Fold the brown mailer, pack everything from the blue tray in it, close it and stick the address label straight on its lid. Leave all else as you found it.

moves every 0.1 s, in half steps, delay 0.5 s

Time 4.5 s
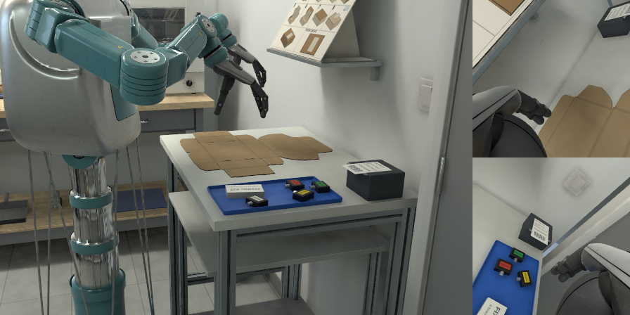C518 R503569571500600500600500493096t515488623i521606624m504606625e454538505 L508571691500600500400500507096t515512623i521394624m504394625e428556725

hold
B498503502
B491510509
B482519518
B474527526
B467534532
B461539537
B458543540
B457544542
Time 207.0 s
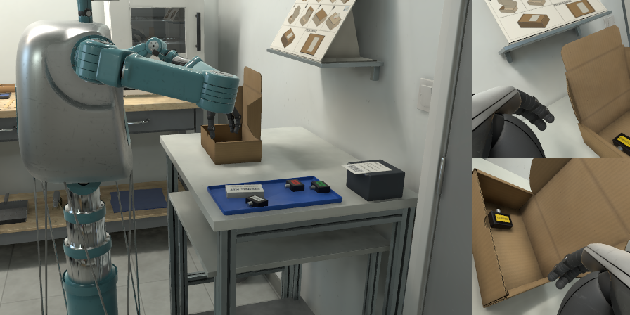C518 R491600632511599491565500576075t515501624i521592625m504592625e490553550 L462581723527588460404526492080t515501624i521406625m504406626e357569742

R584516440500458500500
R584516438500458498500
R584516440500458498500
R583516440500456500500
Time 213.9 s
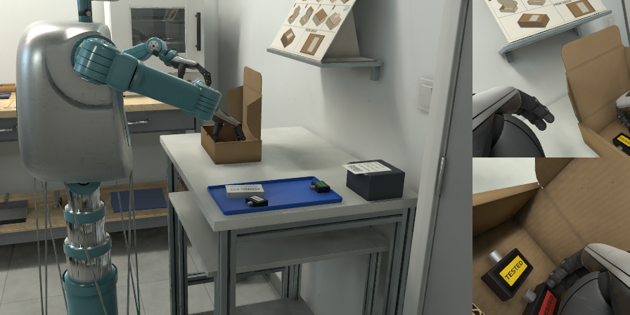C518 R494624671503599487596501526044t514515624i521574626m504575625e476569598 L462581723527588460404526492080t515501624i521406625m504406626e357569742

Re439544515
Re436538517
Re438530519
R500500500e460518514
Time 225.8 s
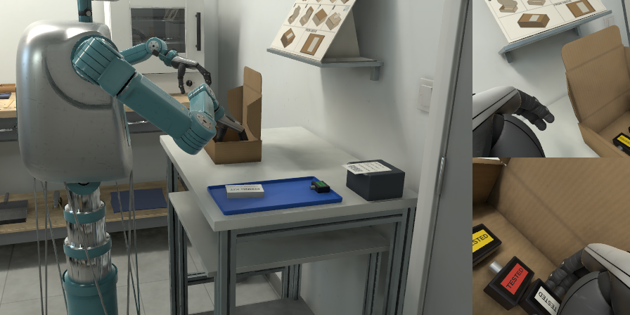C518 R497624658500600500596500527043t515513625i521571625m504571625e473586579 L462581723527588460404526492080t515501624i521406625m504406626e357569742

Rt500498500i500503500m500503500
Rt500493500i500510500m500511500
Rt500494500i500511500m500511500
Rt500498500
Rt500502500
hold
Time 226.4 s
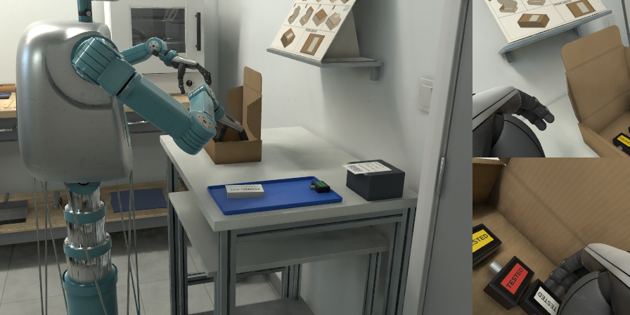C518 R497624658500600500596500527049t515510625i521574626m504574626e473586579 L462581723527588460404526492080t515501624i521406625m504406626e357569742

hold
R500488500
R500468500
R500440502
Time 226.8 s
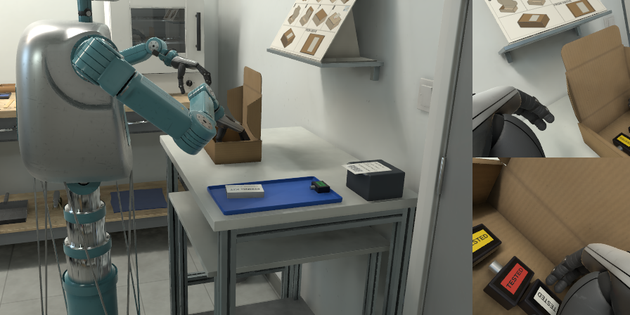C518 R497624658500600500596500527064t515506625i521585626m504585626e473586579 L462581723527588460404526492080t515501624i521406625m504406626e357569742

R500414502
R489414495490496497500e523460521
R473440484472488490500e529446522
R460464475460480485500e530438524
R456474474455476482500e528430528
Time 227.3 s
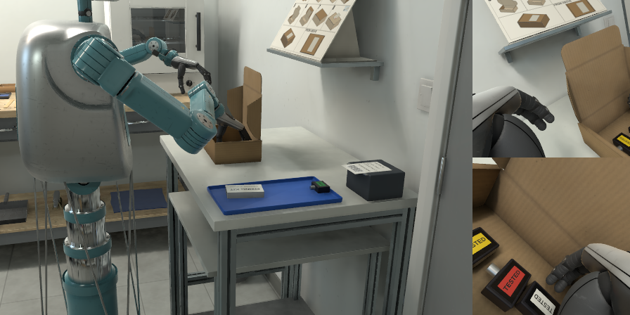C518 R497621658500600500596500527063t515507625i521585626m504585626e473585579 L462581723527588460404526492080t515501624i521406625m504406626e357569742

R466480456462470485500e532432500
R488488429477460491500e538454438
R507496406490450497500e536476382
R516500395496446501500e527482347
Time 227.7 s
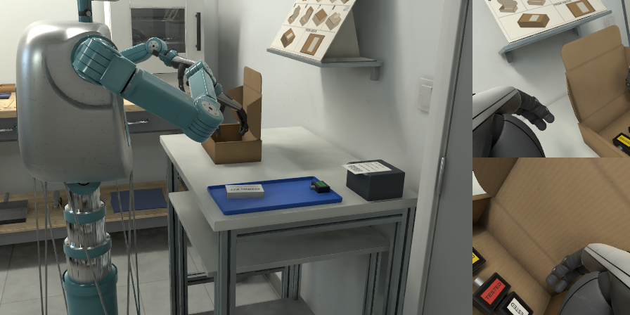C518 R495605657504600492595499531063t515507625i521585626m504585626e478577583 L462581723527588460404526492080t515501624i521406625m504406626e357569742

R524500398498446500500
R533502405500450502500
R551504418500456502500
R573508431500460500500
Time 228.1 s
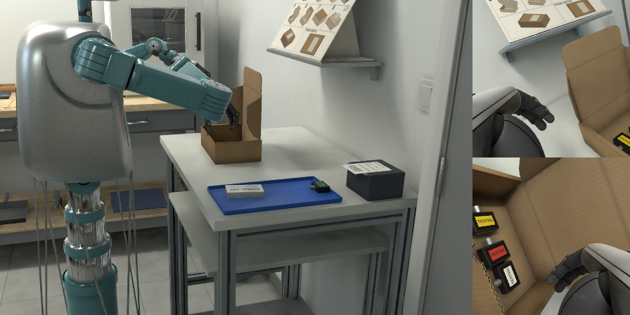C518 R489600644521593470583499556063t515507625i521585626m504585626e487563573 L462581723527588460404526492080t515501624i521406625m504406626e357569742

R587512441500464500500
R589514445500466502500
R592512447500468500500
R591512445500466500500
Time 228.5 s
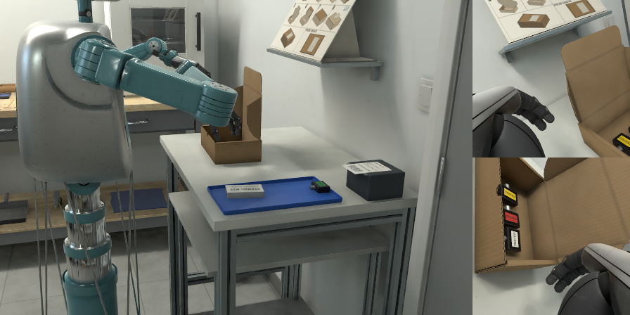C518 R494600625531593478559500581063t515507625i521585626m504585626e487560546 L462581723527588460404526492080t515501624i521406625m504406626e357569742

R591514445500466500500
R591512445500466500500
R591512445500466500500
R591512445500466498500
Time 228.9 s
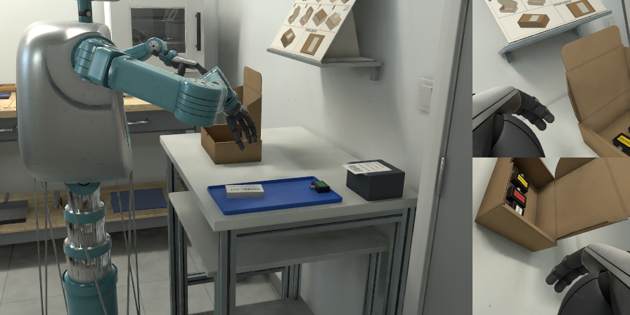C518 R511602612535593487534500594063t515507625i521585626m504585626e479554523 L462581723527588460404526492080t515501624i521406625m504406626e357569742

R590512447500466498500
R588514447500466500500
R578512453500470500500
R563508463500476498500
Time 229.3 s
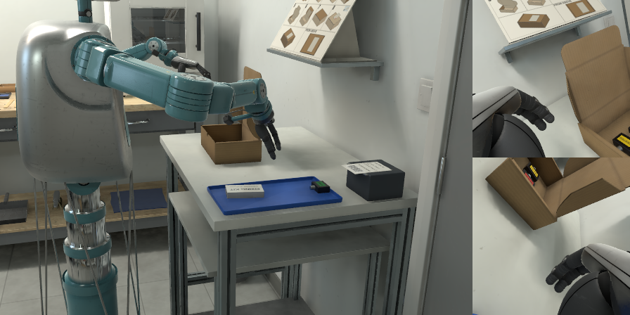C518 R530605600537593495511501599063t515507625i521585626m504585626e476550517 L462581723527588460404526492080t515501624i521406625m504406626e357569742

R541506476500484498500
R519504489
R505500495
hold
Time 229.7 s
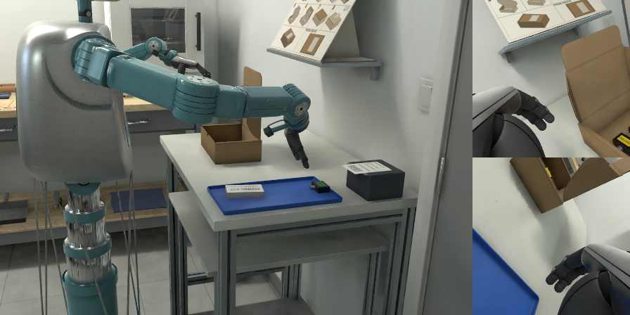C518 R550608589536593505486500599063t515507625i521585626m504585626e480553524 L462581723527588461404526492080t515501624i521406625m504406626e357569742

hold
R498514502t500495500i500505500m500505500
R497526505e498504500
R496536503
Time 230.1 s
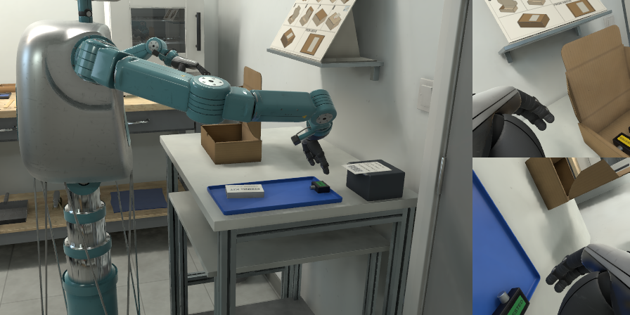C518 R559609583536593511473499596063t515507625i521585626m504585626e485555535 L462581723527588461404526492080t515501624i521406625m504406626e357569743

R500540500i500502500
R498542500m500501500
R500540500
R500532500
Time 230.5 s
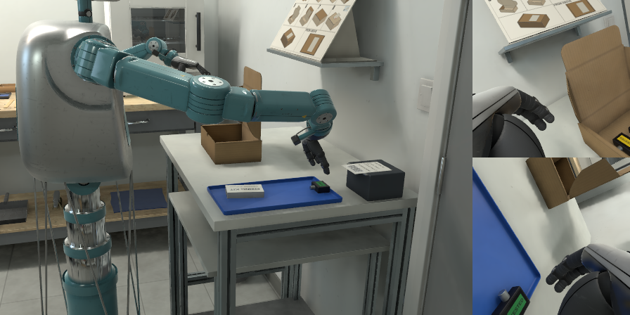C518 R559611583536593510474500596067t515505625i521588626m504588626e485555535 L462581723527588460404526492080t515501624i521406625m504406626e357569742

R500522500
R500512500
hold
hold
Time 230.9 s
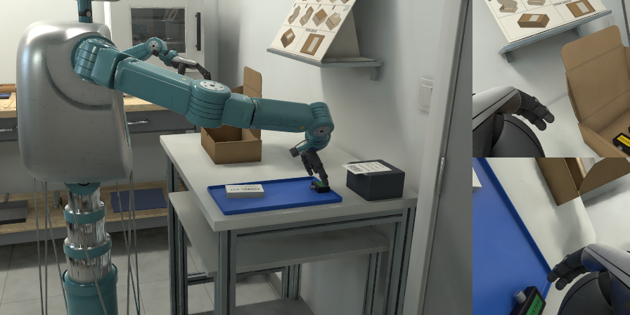C518 R558618584536593510474500596073t515503625i521591626m504590626e485558537 L462581723527588460404526492080t515501624i521406625m504406626e357569743

hold
Rt500504500i500496500m500495500
hold
Rm500495500
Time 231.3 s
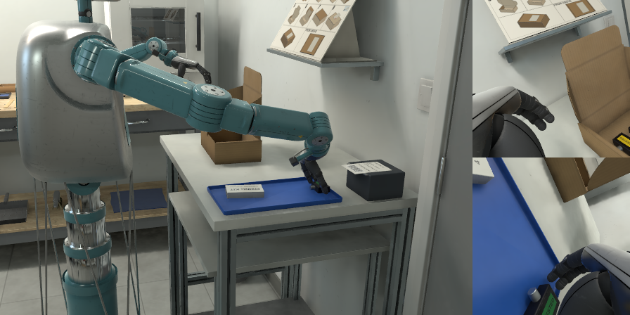C518 R558623584536593510474500596073t515503625i521591626m504591626e485561539 L462581723527588460404526492080t515501624i521406625m504406626e357569743

Rt500504500i500496500m500495500
Ri500496500m500495500
Rt500503500i500496500m500495500
Rt500503500i500496500m500495500
Rt500504500i500495500m500495500
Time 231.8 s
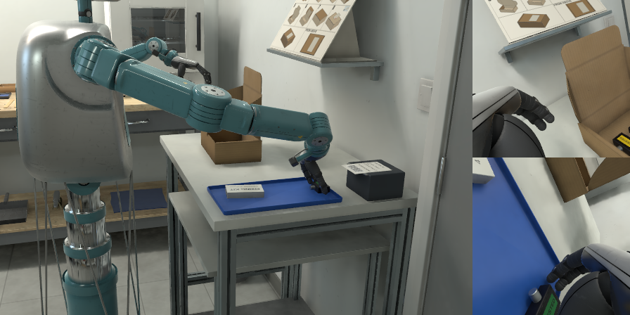C518 R558623584536593510474500596066t515506625i521587626m504587626e485561539 L462581723527588460404526492080t515501624i521406625m504406626e357569743

Rt500504500i500495500m500494500
Rt500504500i500495500m500494500
Rt500504500i500495500m500494500
Rt500499500i500494500m500499500
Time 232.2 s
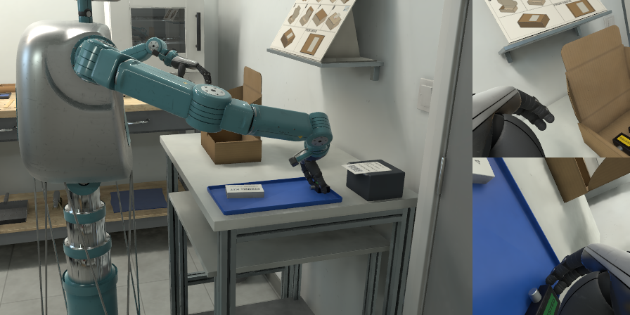C518 R558623584536593510474500596059t515509625i521584626m504582626e485561539 L462581723527588460404526492080t515501624i521406625m504406626e357569743

Ri500494500
Rt500502499i500499499m500498499
Rt501513499i500495499m500495499
Rt502524496i499489497m500492497
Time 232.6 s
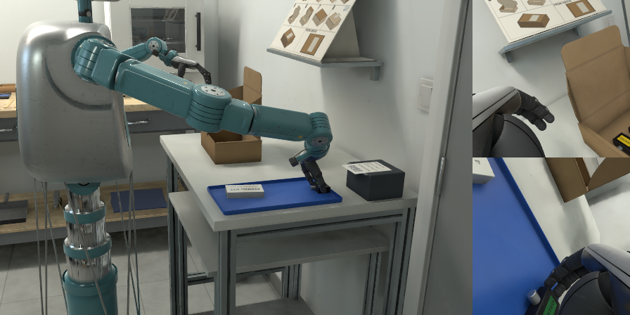C518 R558623584536593510474500596049t515512625i521578626m504576626e485561539 L462581723527588460404526492080t515501624i521406625m504406626e357569743

Rt502529494i499484496m500490497
Rt501527495i499483496
Rt501527494i500482496m501488497
hold
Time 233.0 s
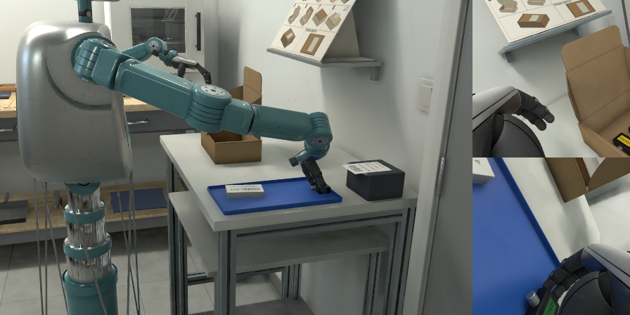C518 R558623584536593510474500596048t515511625i521573626m504574626e485561539 L462581723527588460404526492080t515501624i521406625m504406626e357569743

hold
hold
hold
hold
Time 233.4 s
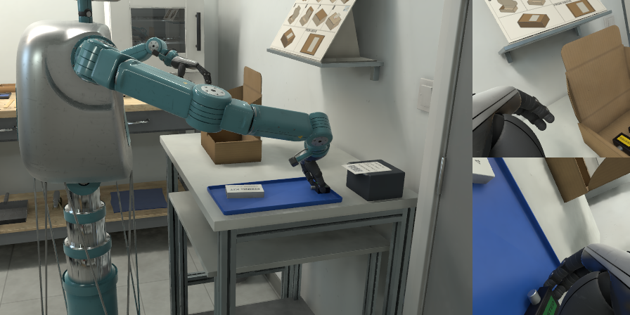C518 R558623584536593510474500596044t516514624i521574625m504573625e485561539 L462581723527588460404526492080t515501624i521406625m504406626e357569743

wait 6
R500478500
R498454500
R483440508500506500500
R465440521500514500500
R440456537500524500500e472466427
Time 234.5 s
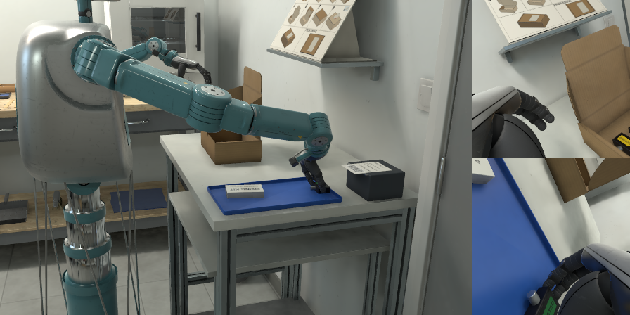C518 R558623584536593510474500596044t515514624i522573625m505573625e485561539 L462581723527588460404526492080t515501624i521406625m504406626e357569743

R422474547500530500500
R408484553500532500500
R407484557502532502500
R407482559502532502500
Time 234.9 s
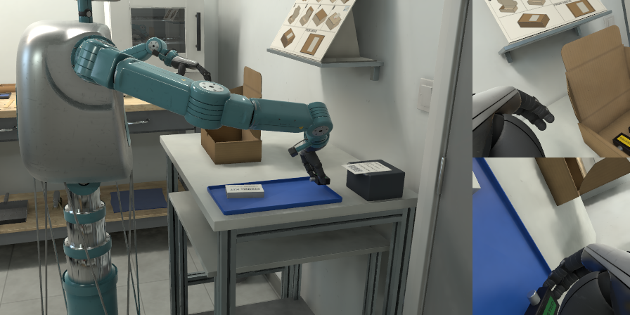C518 R557615584536593509475500597044t515514624i522573625m505573625e484557533 L462581723527588460404526492080t515501624i521406625m504406626e357569743

R407484557502534502500
R409484555502534502500
R409484555502534502500
R411482557500534500500
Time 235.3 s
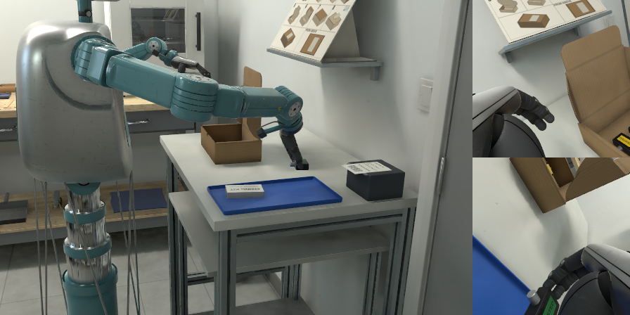C518 R540608595538592499499502600044t515514624i522573625m505573625e477549518 L462581723527588460404526492080t515501624i521406625m504406626e357569742

R411482557500534500500
R411482555502534500500
R413482557502536500500e538522598
R429488569500540502500e538522630
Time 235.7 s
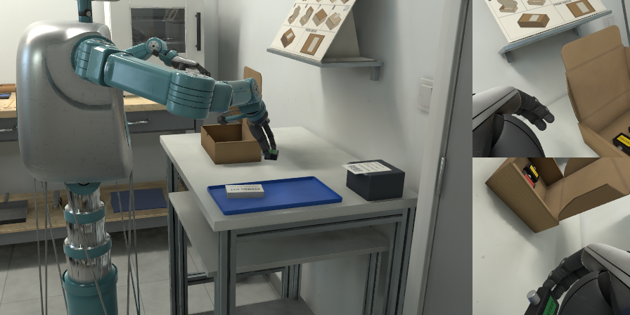C518 R520605607536593491523501597044t515514624i522573625m505573625e478550520 L462581723527588460404526492080t515501624i521406625m504406626e357569742

R451494582498546502500e530524655
R467500594498552500500e512526670
R478502602500554500500e493520669
R486504603500554500500e480494662
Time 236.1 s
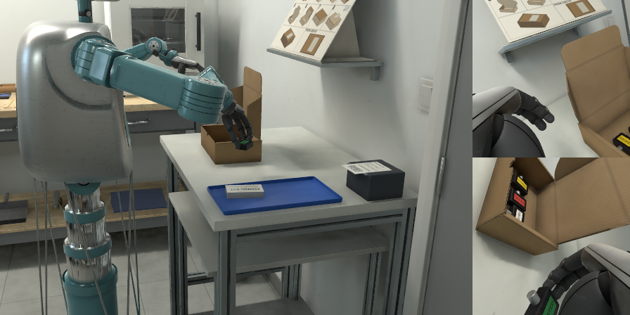C518 R501601618533593483547500589044t515514624i522573625m505573625e485556536 L462581723527588460404526492080t515501624i521406625m504406626e357569743

R496508600500552500500e474466647
R523518590500548498500e470454621
R549532578500542498500e465474594
R543558549502526500500
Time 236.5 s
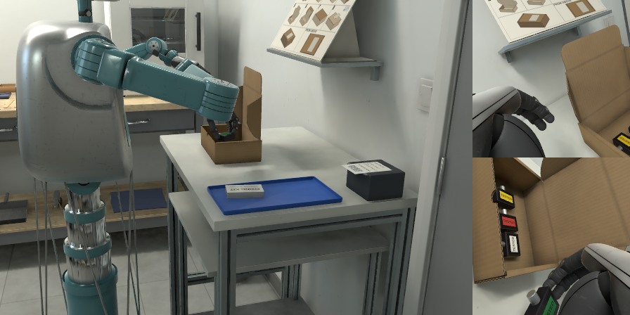C518 R491600636525593472574500567044t515514624i522573625m505573625e488561570 L462581723527588461404526492080t515501624i521406625m504406626e357569742

R521582519502510500500
R506574503
R502546500
R502522500
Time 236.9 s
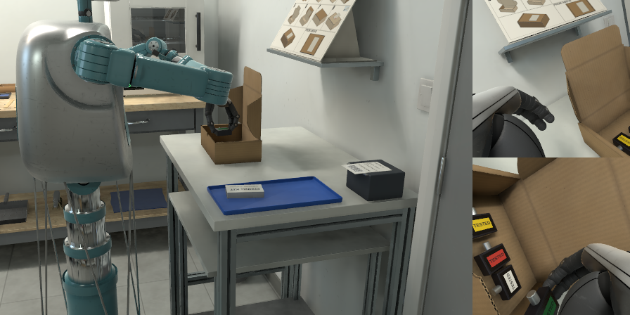C518 R491602654514593465592501538044t515514624i522573625m505573625e484555592 L462581723527588461404526492080t515501624i521406625m504406626e357569743

Rt502528494
hold
hold
Rt502523496i499487497m500491497
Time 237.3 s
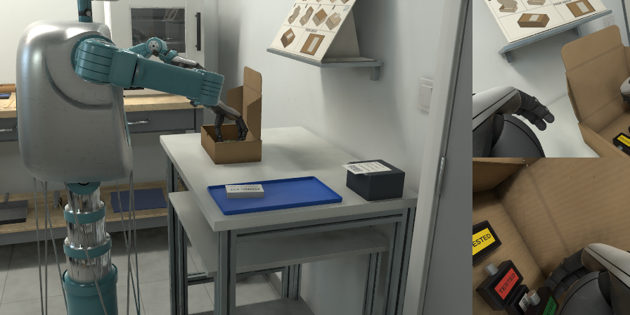C518 R497616661510592463597500526044t515514624i522573625m505573625e479560600 L462581723527588461404526492080t515501624i521406625m504406626e357569742

Rt501509499i500495499m500496499
Rt500499500i500501500m500501500
Ri500501500
Rt499499500i500502500m500502500
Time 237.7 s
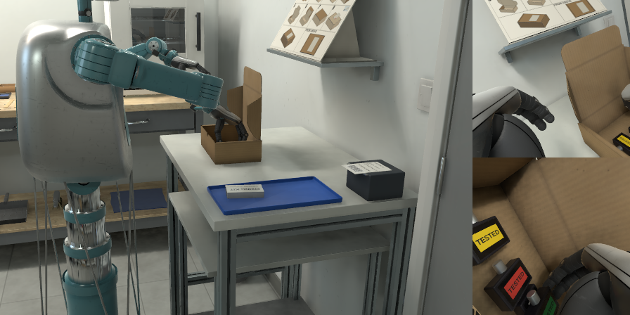C518 R497619661510593464596500527044t515514624i522573625m505573625e478561600 L462581723527588460404526492080t515501624i521406625m504406626e357569742

Rt500498500i500502500m500502500
Rt500496500i500506500m500506500
Rt500492500i500511500m500512500
Rt500488500i500516500m500516500
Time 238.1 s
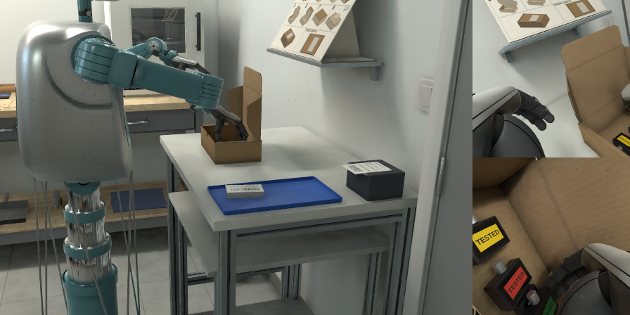C518 R497619661510593464596500527047t516512624i522574625m505574626e478561600 L462581723527588460404526492080t515501624i521406625m504406626e357569742

Rt500489500i499515500m500515500
Rt500494500
hold
Rt500501500
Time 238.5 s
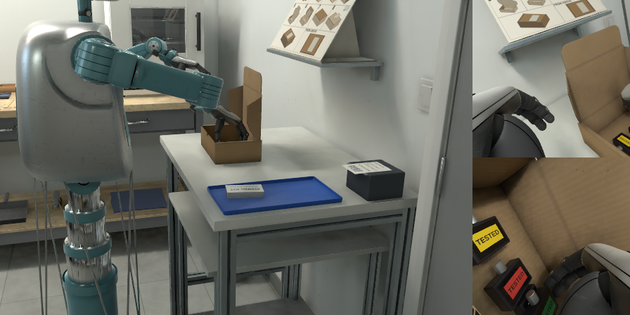C518 R497619661510593464596500527054t516509624i522578625m504578626e478561600 L462581723527588460404526492080t515501624i521406625m504406626e357569742

hold
R500498500
R500480500
R498458500
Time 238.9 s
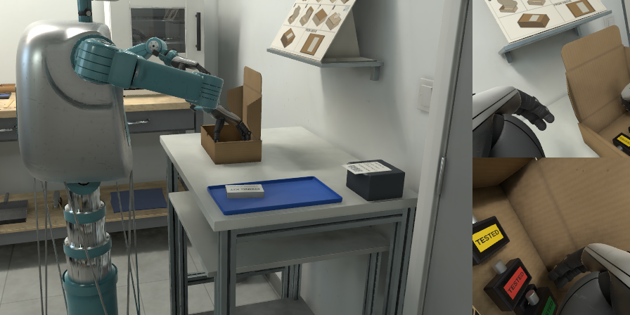C518 R497619661510593464596500527082t515498624i521595625m504595626e478561600 L462581723527588460404526492080t515501624i521406625m504406626e357569742

R495436493506498503500
R488428484515494506500
R479442467528488510500
R469464452539480517500
R471478437539474519500
R480484426532468516500
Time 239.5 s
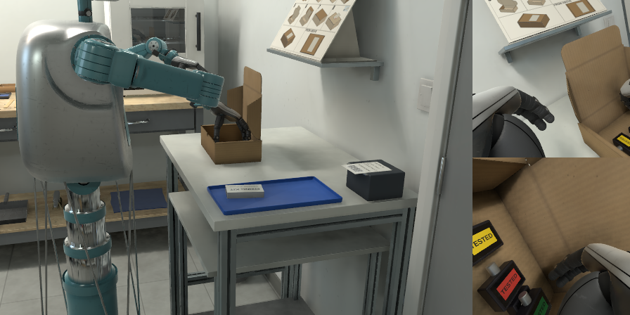C518 R497614661510593464596500527082t515499624i521595625m504595626e479559599 L462581723527588460404526492080t515501624i521406625m504406626e357569742

R496490412519460509500
R510496400507452505500e496484343
R519498392500448502500e482472339
R521500392498448502500e464466345
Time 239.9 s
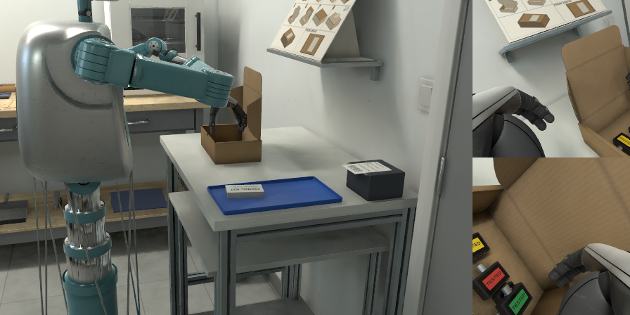C518 R491602654505599488592500538082t515499624i521595625m504595626e488559576 L462581723527588460404526492080t515501624i521406625m504406626e357569742

R524508394498450502500
R528516395500452502500
R532522395500452502500
R534522396500454500500
